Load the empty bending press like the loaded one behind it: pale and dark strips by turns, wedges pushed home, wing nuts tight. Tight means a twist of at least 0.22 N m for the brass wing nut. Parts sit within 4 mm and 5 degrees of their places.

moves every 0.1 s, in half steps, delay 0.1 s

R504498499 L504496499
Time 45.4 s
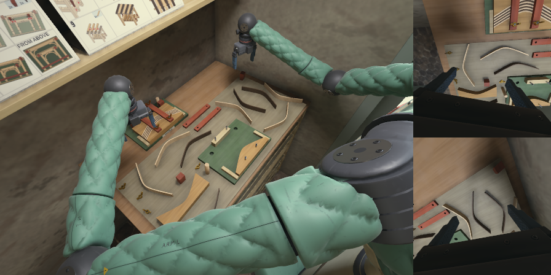C553 R542676506500600500584500555110e646667450 L427662381500600500584500555110e439621255

B499502500
B497507499
B494515499
B492522498
B489529498
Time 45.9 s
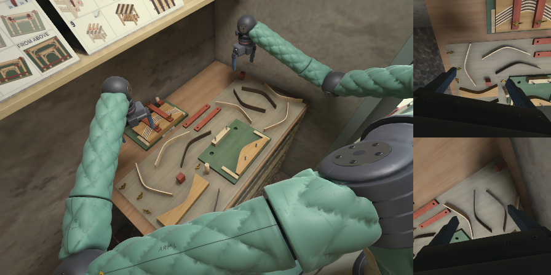C553 R541676503500600500584500555110e644667447 L425662378500600500584500555110e437621252

R499494496 B486535497
B484541497
B483546497
B481549497
B480550496
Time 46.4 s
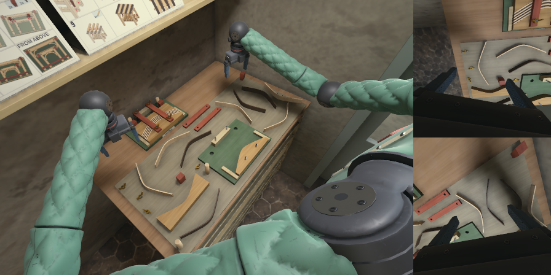C553 R529675485500600500584500554110e634667430 L412662361500600500584500554110e425621237

B481550496
B481550496
B481549497
B482546497
B485541497
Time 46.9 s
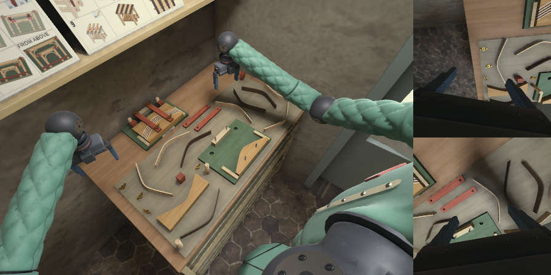C553 R516675464500600500585500552110e619667407 L397662342500600500585500552110e407621218

B486537497
B488529498
B491523499
B494516499
B497509499
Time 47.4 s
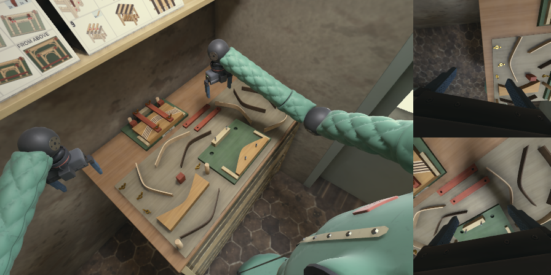C553 R507675451500600500586500552110e609667392 L387662329500600500586500552110e395621205

hold
hold
hold
hold
hold
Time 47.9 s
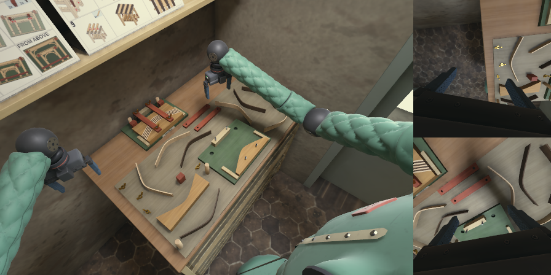C553 R506676450500600500586500552110e608667390 L386662329500600500586500552110e393621203

R502496496 L502496496
Le495492515
L504496502e489476515
Le488468514
Le490470512
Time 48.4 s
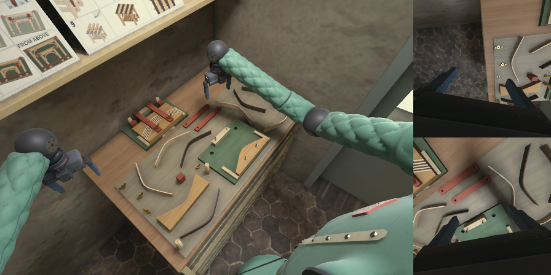C553 R506676450500600500586500552110e608667390 L386662329500600500586500552110e392617202

Le490470512
L503496497e491474511
Le492478512
Le492476515
Le491470517
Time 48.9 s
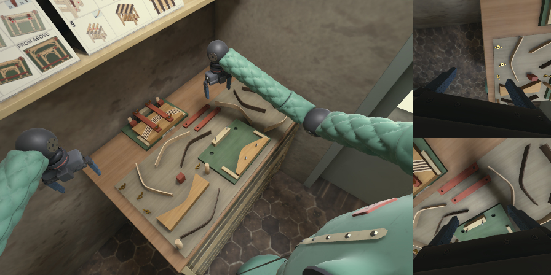C553 R506675450500600500586500552110e608667390 L386662329500600500586500552110e390608202

Le492476515
Le494480517
Le494478517
Le492472518
Le494478517
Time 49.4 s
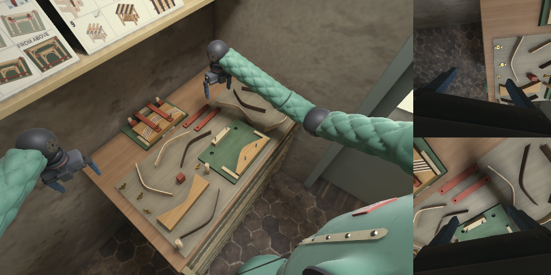C553 R506676450500600500586500552110e608667390 L386662329500600500586500552110e389599202

Le494478520
Le494476520
Le495482518
Le495480521
Le495476518
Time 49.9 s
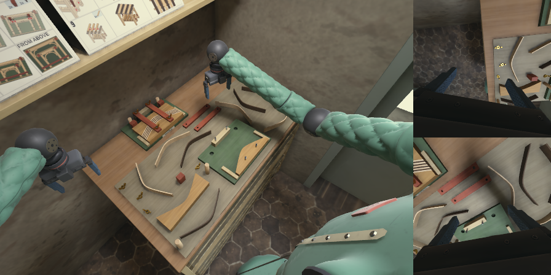C553 R506675450500600500586500552110e608667390 L386662329500600500586500552110e388592202

Le495476518
Le495478521
Le495480524
Le495476524
Le495474524
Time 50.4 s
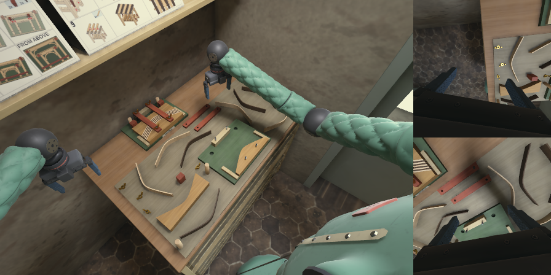C553 R506676450500600500586500552110e608667390 L386662329500600500586500552110e387585203

hold
hold
hold
hold
B502500505
B507500520
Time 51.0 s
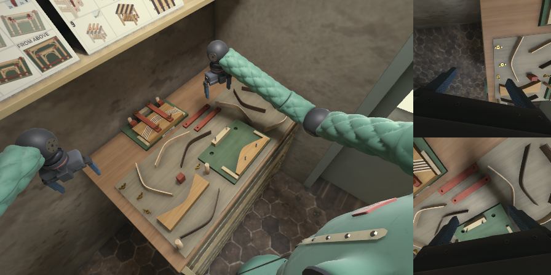C553 R506675450500600500586500552110e608667390 L386662329500600500586500552110e387581204

B513500537
B518500548
B519501549
B516501542
B508500524
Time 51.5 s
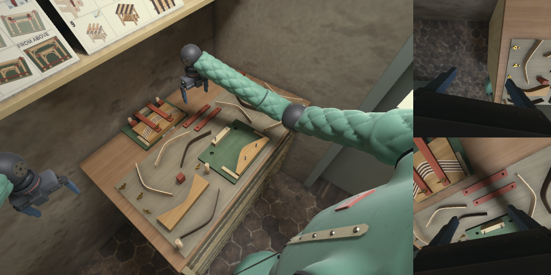C553 R475676444500600500578500563110e583667398 L372662308501600500578500563110e390581184

hold
hold
hold
hold
hold
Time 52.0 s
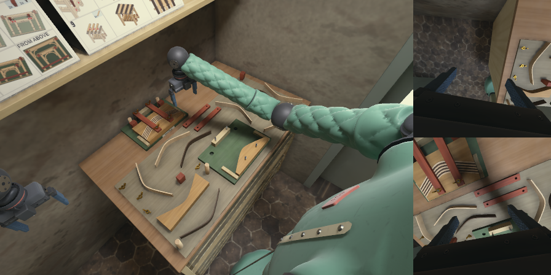C553 R467675441500600500575500566110e577668400 L370661301500600500575500566110e391581177

hold
hold
hold
hold
hold
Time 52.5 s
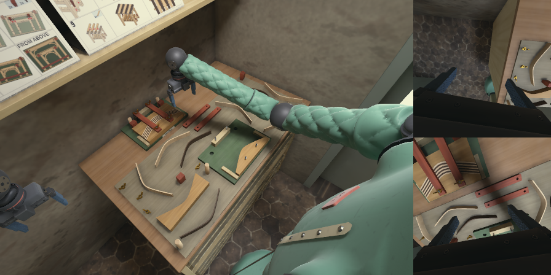C553 R465676441501600500575500566110e576667399 L368662301501600500575500566110e391581178

E497500
E479499
L500500500 E448497
E414495
E389493
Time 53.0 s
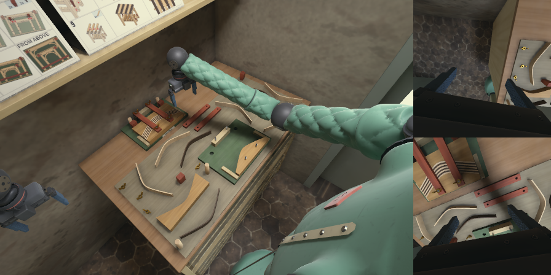C553 R466676441500600500575500566110e576667400 L369662301500600500575500566110e391581178

E381493
E392494
E422496
hold
hold
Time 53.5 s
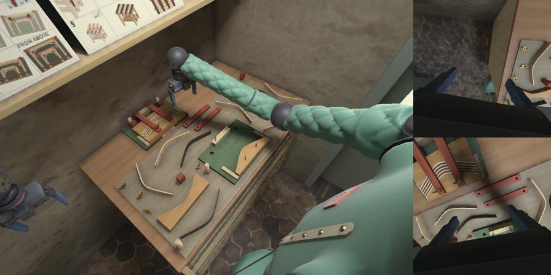C553 R466675441500600500575500566110e576667400 L369662301500600500575500566110e391581178

hold
hold
hold
hold
hold
R514506523512498508460e528484525 L532506504500508500460
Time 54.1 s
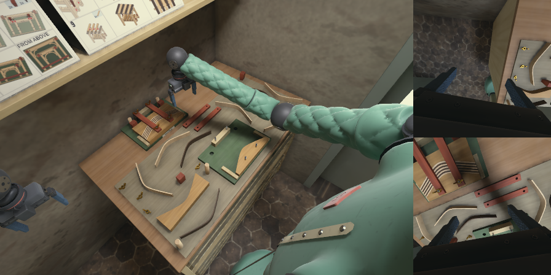C553 R466676441500600500575500566110e576667400 L369662301500600500575500566110e391581178

R526516552526496517460e568482536 L565518508500516500460
R545520585542490528460 L598528514500524500460
R550518602554484534500 L617534516500530500460
R557504606563480532500 L625540516500534500460
R557482598568474530460 L623540516500534500460e486514544
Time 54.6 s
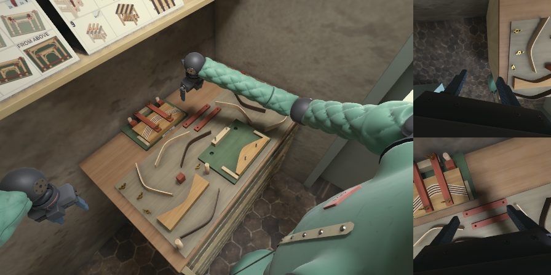C553 R474680459480592532570491571095e598667405 L390669304500600500587500550055e391583180

R555460578568468523460 L619540514500532500476
R554444561569464520460 L621540515500532500500
R549428536567458515475 L623540516500532500500
R546422514563454512500e617456509 L625540516500534500500e483524574
R542416492560452508500 L622540518501532498500e484524579
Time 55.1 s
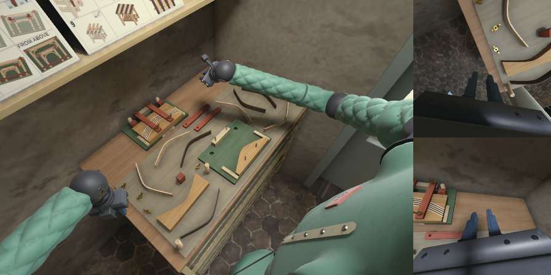C553 R488667475449555566550456575020e633663407 L422680307500600500598500522020e388588190

R542412473559446506500 L625542516499532497500e484528589
R545418451550442501500 L619540514498532499500
R553424437541442496500 L615536515500532500500
R572434437530446493500e613376513 L617538516500532500500
R586450445519452487500e608372503 L617538514500530500500
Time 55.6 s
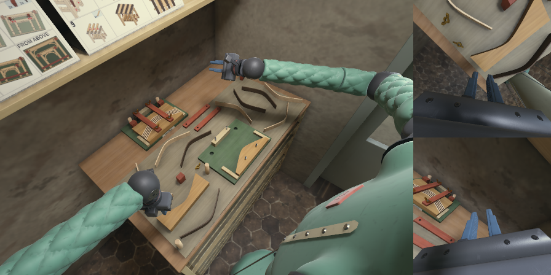C553 R500646464418527550514424563020e666641410 L454692312500600499600500492020e385596211

R596472467508464480500e594366500 L615538513501530498500
R602492490505478472500e575360501 L618540512501532498500
R603522505504486461500e555378498 L618542512500534500500
R603546513507490452500e537408495 L613540513502534501500
R597570512510490442500 L585544510503524499500
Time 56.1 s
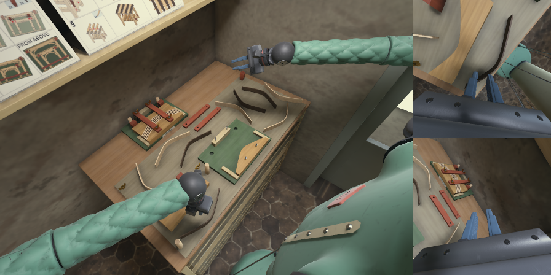C553 R526645460417545532479421557020e691605408 L485703315499600499593500463020e388609241

R596586507511486432500 L551546505503512499500
R595594497508482427500 L520534498
R600594490503478423500 L506518495500502500500
R608584482492478424500 L499506497
R615568475484482426500
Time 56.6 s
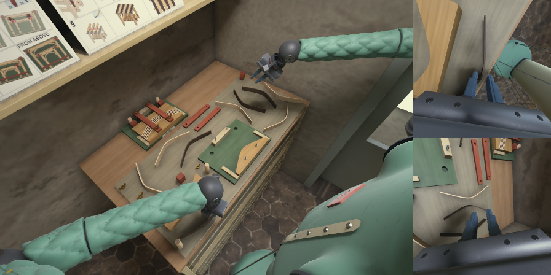C553 R552669460454585525428447545020e695596406 L495712316499600500589500455020e393619253

R627550464472484428500 L501498498
R626530458465490437500
R575518473473512460500
R506520495486536483500
R454530513495562494500
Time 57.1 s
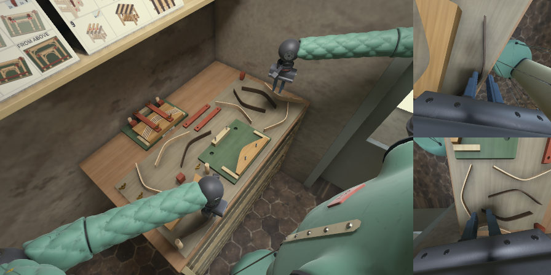C553 R578680453498600501413498550020e695596407 L495712317499600500589500455020e393619254

R433538521499578497500
R426542523500588500500e422566536
R426544523500592500500
R428542521502590501500
R428542521502590501500
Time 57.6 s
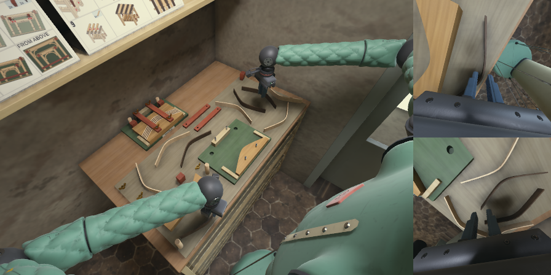C553 R560691460500600499470501595020e679611415 L495712317500600500589500455020e393619254

R428542522502590501500
R426544521500590500500
R435540521500588500500
R440536519500586500500e424550510
R456538513502560501500
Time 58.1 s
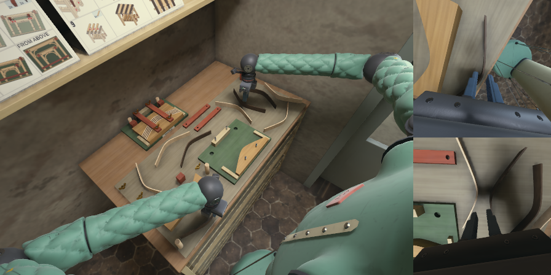C553 R542703467500600499549501587020e660627419 L495712317500600500589500455020e393619254

R473542506502528501500
R489534501
R496516499
hold
hold
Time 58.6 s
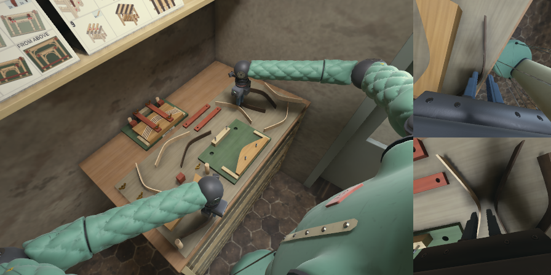C553 R537712468500600500565500576020e652633419 L495712317499600500589500455020e394619254

R499496497
hold
hold
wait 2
R502492494 L500496494
hold
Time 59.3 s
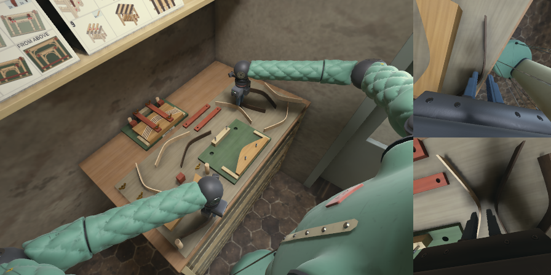C553 R536712469500600500565500576020e652633419 L495712317500600500589500455020e393619254

R499494496
hold
hold
R494500498
R489504496
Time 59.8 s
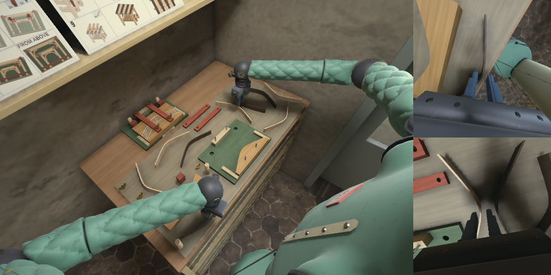C553 R536711468500600500565500576020e652633419 L495712316500600500589500455020e393619253

R489506496
R492510498501498498500
R497522497
R499532497
R501532498
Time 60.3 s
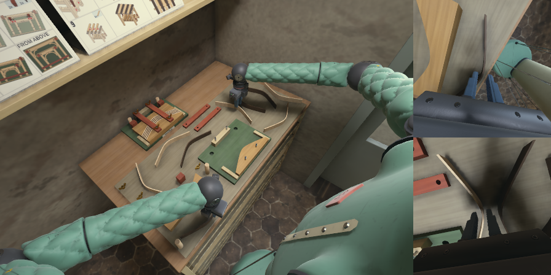C553 R534716468500600500565500576020e649635419 L495712316500600500589500455020e393619253

R501528496
R501518496
R499508496
R499500497
hold
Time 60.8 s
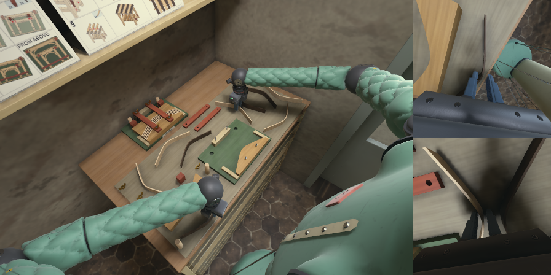C553 R534722468500600500565500576020e648638418 L495712316499600500589500455020e393619253

hold
R501496498500500500480
hold
hold
hold
R499492496
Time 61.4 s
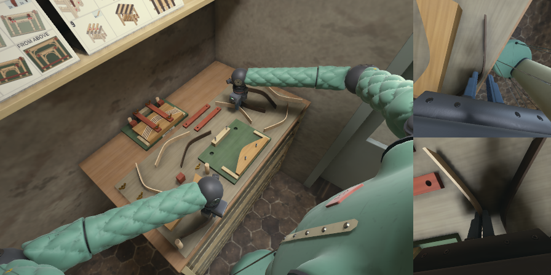C553 R534722468500600500565500576004e648638418 L495712316499600500589500455020e393619253

R499466496
R500436494
R498408479
R498402460499496502500e512470510
R498426445500472500500e510472509
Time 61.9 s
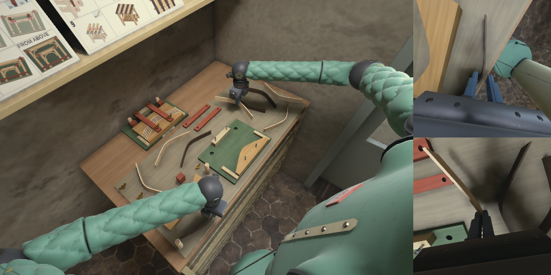C553 R534708465500600500564500576004e650634419 L495712316500600500589500455020e393619253

R498460432500448500500
R493482410500432500500
R492492393500428500500
R494496381501426498500
R494496381500428500500
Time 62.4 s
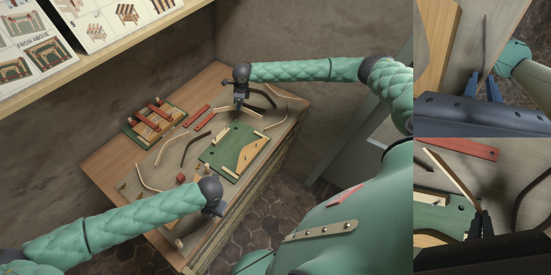C553 R532701444500600501518499598004e656629420 L495712316500600500589500455020e393619253

R492496378498428499500
R492496380498430499500
R492496380500430500500e478508504
R491496382500428500500e473508506
R492498393500430500500
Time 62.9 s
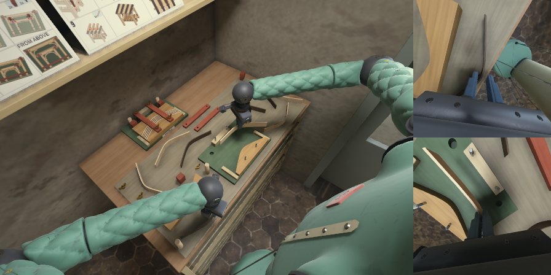C553 R530700412499600501453499588004e656630419 L495711316499600500589500455020e393619253

R494504412498438499500
R496520438494462505500
R496536459491486508500
R498532480
R500516494497500501500
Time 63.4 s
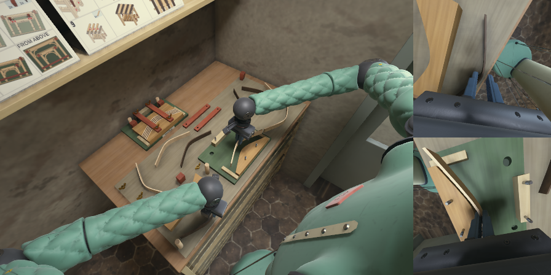C553 R528706395496600496425500566004e653633419 L495712316499600500589500455020e393619254

hold
R499498497
hold
hold
hold
hold
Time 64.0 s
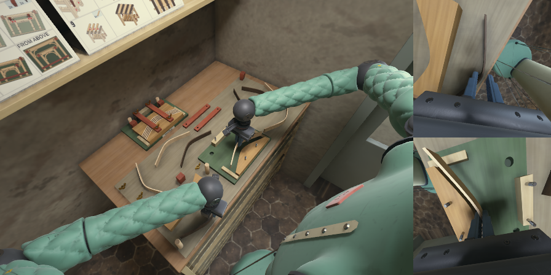C553 R528707395496600496425500566004e653634419 L495712316500600500589500455020e393619253

hold
R507504498 L503508497501498498500
R511512497 L506518495503496499500e504508501
R509518497502498501500 L504528495
R503520497 L501532496
R503526499 L501534498
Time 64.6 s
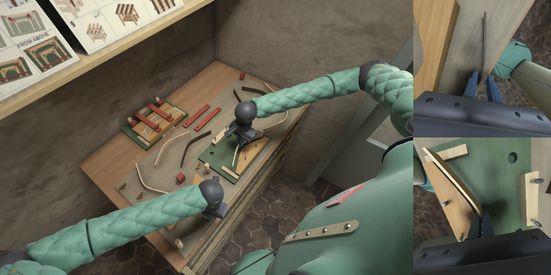C553 R530711395496600496424499565004e655634418 L496716316500600501590500456020e394621253

R503530503501500498500 L501530498
R502526501506500495500 L501520498
R499516496509500492500 L501508498
R499508496 L499502496
R501502496
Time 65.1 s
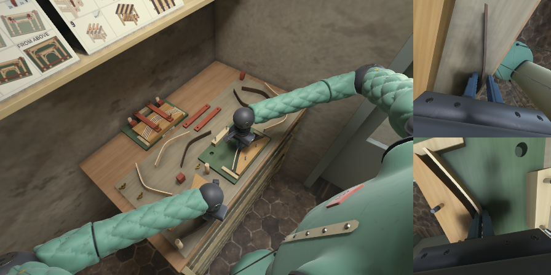C553 R530717395500600500424500565004e652638417 L496722316500600501590500456020e395625253

L501498496
R501498496502500501500
L501498498
hold
hold
hold
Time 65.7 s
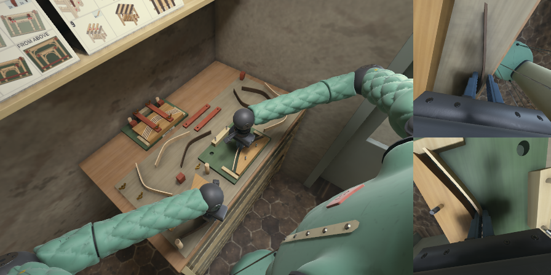C553 R530718395500600501424500565004e652638417 L496722316500600501590500456020e395625253

R499498497
hold
R499498497
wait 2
R499498497500500500510 L501498498500500500480
R499498497500500500509
hold
R501498498
hold
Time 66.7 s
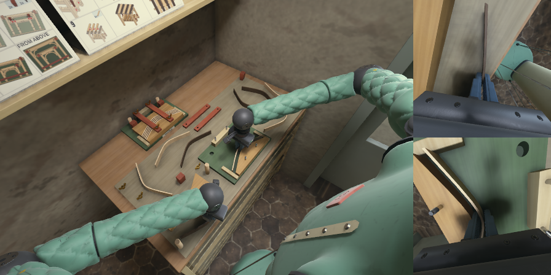C553 R530718395500600500424500565013e652638417 L496722316500600500590500456004e395625253

hold
R501484496 L499482496
R501460496 L499452496
R506444502 L503420503e488454513
R519438512 L506396514498500499500e489440528
